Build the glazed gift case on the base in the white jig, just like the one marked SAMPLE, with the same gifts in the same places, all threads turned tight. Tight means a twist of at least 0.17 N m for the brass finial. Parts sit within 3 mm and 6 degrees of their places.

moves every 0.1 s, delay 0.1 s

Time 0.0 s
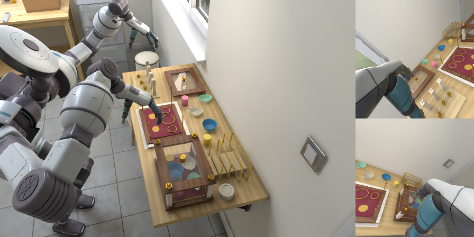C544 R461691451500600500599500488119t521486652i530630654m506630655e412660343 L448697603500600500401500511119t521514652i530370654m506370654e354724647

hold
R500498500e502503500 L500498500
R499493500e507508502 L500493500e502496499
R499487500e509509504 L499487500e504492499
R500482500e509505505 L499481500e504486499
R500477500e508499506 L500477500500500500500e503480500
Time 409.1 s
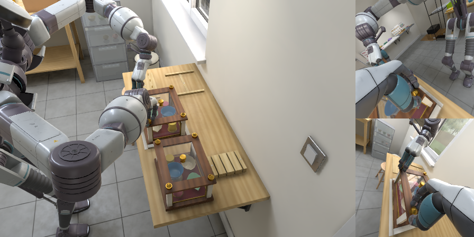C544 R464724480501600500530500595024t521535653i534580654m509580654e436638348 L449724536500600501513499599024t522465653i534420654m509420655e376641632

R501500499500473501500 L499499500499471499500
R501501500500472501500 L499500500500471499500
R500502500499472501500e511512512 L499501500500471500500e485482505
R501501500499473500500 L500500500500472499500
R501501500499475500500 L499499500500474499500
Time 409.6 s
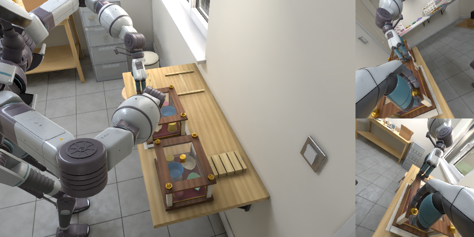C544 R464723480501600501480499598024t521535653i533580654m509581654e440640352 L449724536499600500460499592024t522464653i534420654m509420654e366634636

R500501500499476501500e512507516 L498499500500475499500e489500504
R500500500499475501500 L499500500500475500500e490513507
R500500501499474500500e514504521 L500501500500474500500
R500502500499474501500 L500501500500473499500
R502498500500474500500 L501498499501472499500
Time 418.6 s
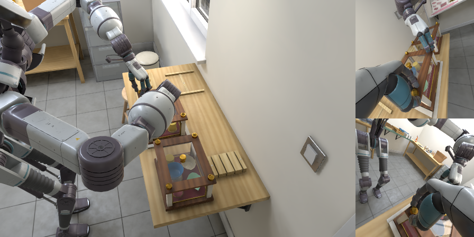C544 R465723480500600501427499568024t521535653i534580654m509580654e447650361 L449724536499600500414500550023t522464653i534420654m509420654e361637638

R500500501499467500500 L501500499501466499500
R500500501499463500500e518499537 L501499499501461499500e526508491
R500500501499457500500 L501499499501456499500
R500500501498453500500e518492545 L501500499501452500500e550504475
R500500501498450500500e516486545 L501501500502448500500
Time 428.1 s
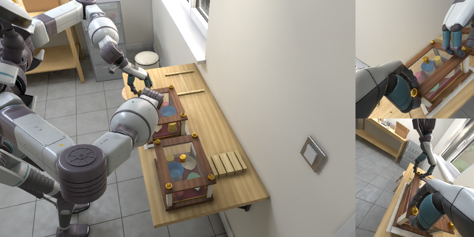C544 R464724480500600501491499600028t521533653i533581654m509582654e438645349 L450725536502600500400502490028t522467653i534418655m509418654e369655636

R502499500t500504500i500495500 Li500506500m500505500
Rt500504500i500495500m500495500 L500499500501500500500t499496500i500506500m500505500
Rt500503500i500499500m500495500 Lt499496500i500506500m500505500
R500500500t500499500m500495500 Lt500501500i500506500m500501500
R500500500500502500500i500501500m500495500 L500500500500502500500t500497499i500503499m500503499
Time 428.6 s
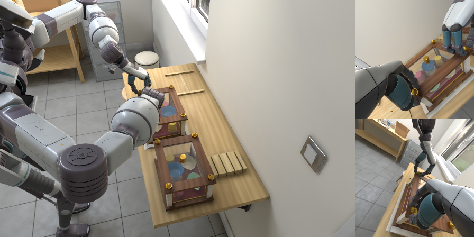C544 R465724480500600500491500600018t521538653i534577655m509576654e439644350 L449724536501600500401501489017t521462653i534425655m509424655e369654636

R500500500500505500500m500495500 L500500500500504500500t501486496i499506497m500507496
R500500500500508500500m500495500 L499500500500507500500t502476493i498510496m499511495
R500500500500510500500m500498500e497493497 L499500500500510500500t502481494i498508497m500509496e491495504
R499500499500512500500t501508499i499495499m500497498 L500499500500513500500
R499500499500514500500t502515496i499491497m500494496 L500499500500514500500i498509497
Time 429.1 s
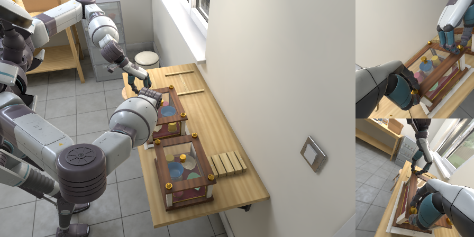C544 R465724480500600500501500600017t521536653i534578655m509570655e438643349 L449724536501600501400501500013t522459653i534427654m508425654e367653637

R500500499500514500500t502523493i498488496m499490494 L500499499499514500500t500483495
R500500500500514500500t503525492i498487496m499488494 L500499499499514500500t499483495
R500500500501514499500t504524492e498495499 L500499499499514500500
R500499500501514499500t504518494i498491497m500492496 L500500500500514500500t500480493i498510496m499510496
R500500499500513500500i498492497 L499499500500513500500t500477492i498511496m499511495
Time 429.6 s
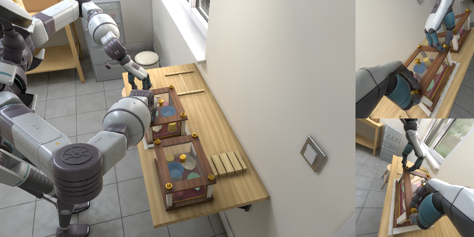C544 R465724480500600500527500596012t519539653i534575654m509569654e436641347 L449724536501600500403501525013t523460653i534427654m509426654e361652639

R500500499500511500500t506520494i498491497m499491496 L500499499500512500500t500475491i498513496m499512495e495494502
R500499500500507500500t507523493i498489497m499489495 L500499499499507500500
Rt507524492i498488496
Rt506525492i497485495m500494498 Lt499475491
Ri497484495
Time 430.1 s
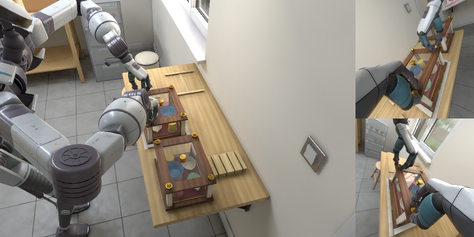C544 R466724480500600500542500591008t519541652i534576655m509564651e436641347 L449724536501600500408501540012t523459653i534428655m508427654e359650640

R498500501500501500500 L500500499500502500500
R499500501500509500500 L500500499500509500500
R499500501499516500500t507525491m499496498 L500499499500516500500
R499500501499520500500 L500499499500520500500
R499500501500521499500 L500500499500521500500
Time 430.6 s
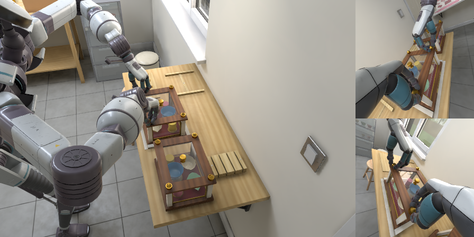C544 R466724480500600500557500583007t518541652i534575655m508563652e436642347 L449724536501600500416501554012t523460653i534428655m508427654e358650640

R499500500500521499500t510525491e506504507 L500499499500521500500e503492499
R499500500500520500500 L500499499500520501500
R500500501500513500500 L500499499499513501500
Rt513524491i496485494 Lt497475490i497512495m500510495
L499499498500501500500
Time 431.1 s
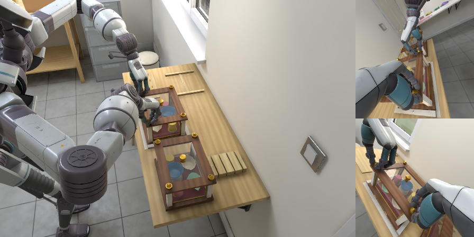C544 R466725479500600501579500561006t515542652i535574655m508563652e438645349 L449724536501600500436500577012t524460653i534428655m508428654e359647640

hold
Rt514525491m500497499
R500499501499501500500 L500499498500501500500
R500499501499506500500 L499499499500504500500
R501500501500512500500t515525491i497484494 L499499499500508500500t496475491m501509496
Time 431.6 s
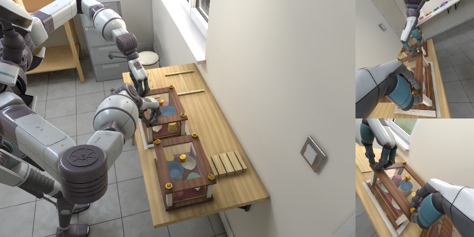C544 R466725479500600500580500560006t516542652i534575655m508563652e439645350 L449724536501600500437500577012t524460653i534428654m508428654e359647640

R501500501500514500500 L500499499500510500500
R500499500500514500500e508499511 L500499498500510501500
R500500501499515500500t516526491m500498499 L499499498500510501500
R501500501499514500500 L499499499500509500500
R501499501499509500500 L499499499500506500500t495474491
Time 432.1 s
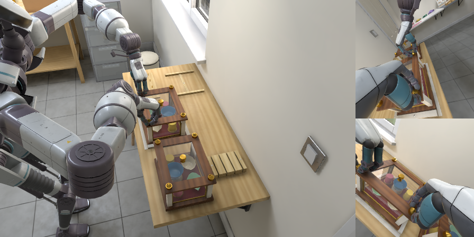C544 R465725479500600500592500539006t516542652i534574655m508563652e442646354 L449724536501600500450500587012t524460653i534428654m509427654e361648639

Rt517526491i497483494
Rt516525491i497484494m500495497
hold
Rt511518495i497488496m500498499 Lt494474490i498511496
Rt504507499i500496499m500502501 L499499498499505501500
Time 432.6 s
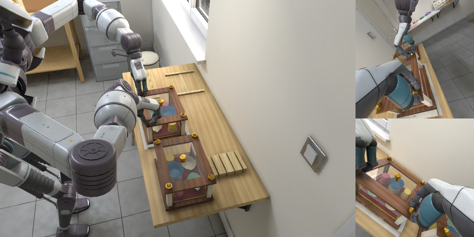C544 R466725478500600500594500533004t518542652i533574655m508558649e443647356 L449724536501600501453500588012t524460653i534428654m509427654e361648639

Rt500499500i501500500m500503502 L499499498499508501500e507499497
R499500503i501501500m500504502 L499500499500510500500
Rm500503501 L499499499500510500500
Rt503501500i500502500m500503501 L499499498500510500500
Rt503499500i500503500m500504500 L499499498500510500500
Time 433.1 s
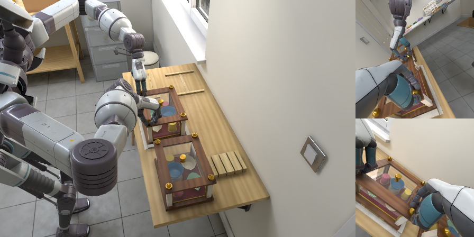C544 R466724479500600500594500533010t515539652i534576655m508562651e444647356 L449724536501600500465501594012t524460653i534428654m509427654e363649639

Rt505495500i500507500m500513501 L499499499500507501500
Rt507492500i500507500m500519502 Lt493475491m500509496
Rt507493500i500504500m501517502
Rt506495500m501509502
Rt501501501i500499500m501502501
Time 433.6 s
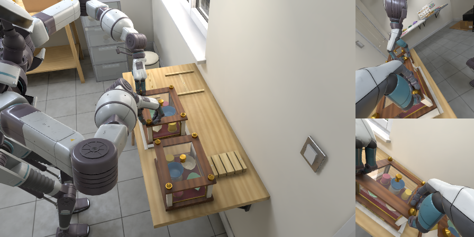C544 R466724479500600500594500534031t522530653i534583655m509582653e444647356 L449724536501600500472501596013t523460653i534428654m509427654e364650638

Rt498503501
Rt498504500
R499500499
hold
Lt492474490
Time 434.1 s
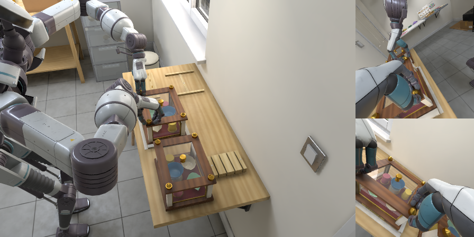C544 R465725479500600500594500534028t522533653i534582655m509582654e444647356 L449724536501600500472501596013t523460653i534428654m509427654e364650638

hold
hold
L499499498500505500500
L499499498500508500500
L499499498500510500500
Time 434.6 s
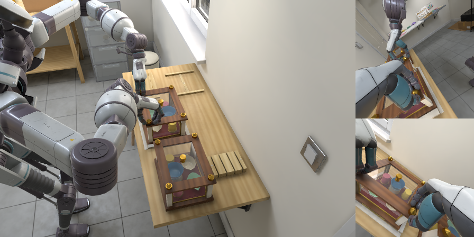C544 R465725479500600500594500534028t522533653i534582655m509582654e444647356 L449724536501600500476501597013t522460653i534428654m509427654e365650638

L499499498500511501500
L499499498501511501500e508500497
L499499498501510500500
L499499498500507500500
hold
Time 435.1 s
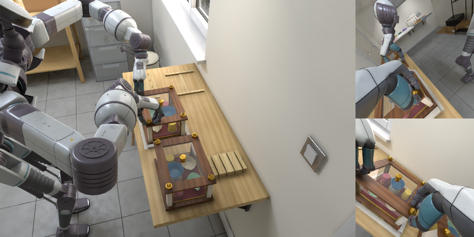C544 R465725479500600500594500534028t522533653i534582655m509582654e444646356 L449724536501600500492500600013t522460653i534427655m509427654e368651636

hold
R500500499 L499499498500505501500
L499499499500508501500
L499499499501510500500
L499499498501511500500
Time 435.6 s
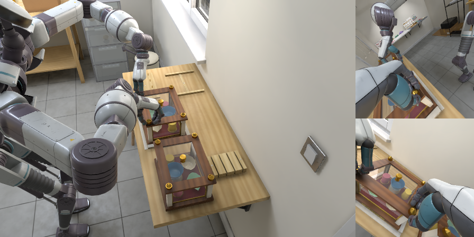C544 R465725479500600500594500534028t522533653i534582655m509582654e444646356 L449724536501600499499501600013t522460653i534427655m509427654e369652636

L499499498500511501500e511499495
L499499499500510501500
hold
L498499499501504500500
hold
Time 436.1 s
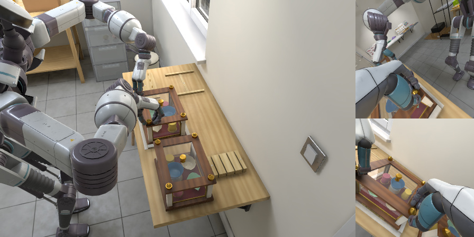C544 R466725479500600500594500534028t522533653i534582655m509582654e444647356 L449724536501600499512500599014t523460653i534427655m509427654e373652634

hold
L501500499500504501500
L501500499500508501500i498508497m499512495
L501499499500510500500
L501499498501510500500
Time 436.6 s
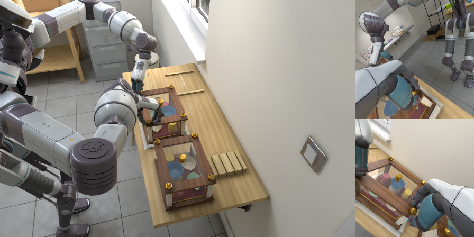C544 R465725479500600500594500534028t522533653i534582655m509582654e444647356 L449724537501600499520501598012t521460653i534430654m509425655e374653633

L501500498501510500500
L501500498500509500500
L501499498500506500500
hold
hold
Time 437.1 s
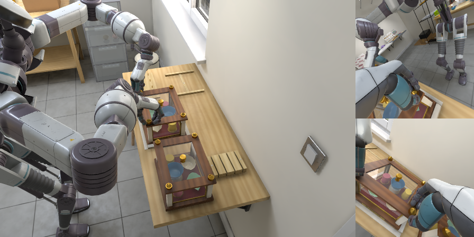C544 R465725479500600500594500534028t522533653i534582655m509582654e444647356 L449724537501600499533501594012t517459652i534430654m508425655e377654632

Lt502476492m500512495
Lt502482494i498507498m500509496
Lt501494498i499502499m500503499
Lt500501500i500499500m499500500
Lm500499500
Li500499500
Lt500499500i500499500m500498500
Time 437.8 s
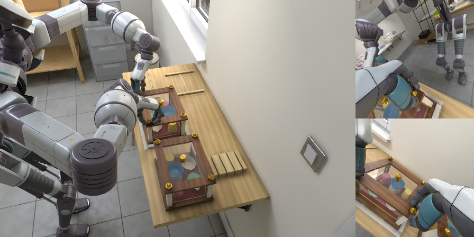C544 R465725479500600500594500534028t522533653i534582655m509582654e444647356 L449724536501600499534500594016t515462652i534428654m508425655e378654631

Lt500501500i500497500m500496500
Lt502505500i500491500m500493500
Lt505506500i499489500
Lt506505500i499493500
Lt504501500
Lt502499500
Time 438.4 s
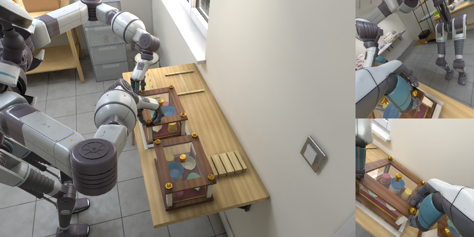C544 R465725479500600500594500534028t522533653i534582655m509582654e444647356 L449724536501600499534500594030t519468653i534417654m508417655e378654631

Lm501501500
hold
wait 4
R499500502500497500500 L501501500500497500500
R498500503500493500500 L502501500500493500500e498496501
R498499502500486500500 L501500500500485500500
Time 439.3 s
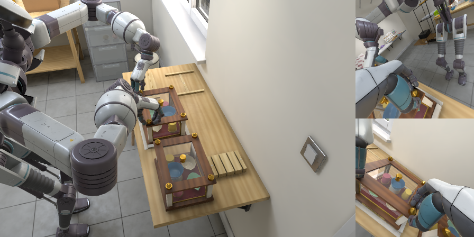C544 R465725479500600500594500535028t522533653i534582655m509582654e444647356 L449724536501600499532500595029t521467653i533417654m509418655e378654631

R499498500500479500500e488494483 L500498500500477500500
R499498499501476500500 L499498500500469500500
R500499499501476500500 L499499500500463500500e470489514
R501500499501478500500 L499499501500461499500
R501500500500480501500 L500498501499465499500
